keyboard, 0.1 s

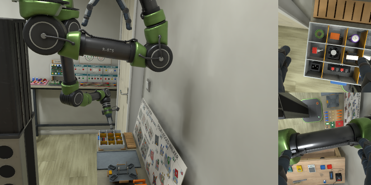R -106 6 773, 0 100 0, 98 0 19, 126, tips 0 -75 146, 12 74 147, -12 74 147. L -150 721 1460, 22 97 13, 23 8 -97, 126, tips 0 75 146, 12 -74 146, -12 -74 147. Base. Camera 1625, 2 30 95, 100 -8 0

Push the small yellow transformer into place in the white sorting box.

L> d2 r4 s11 k1 e1 l2
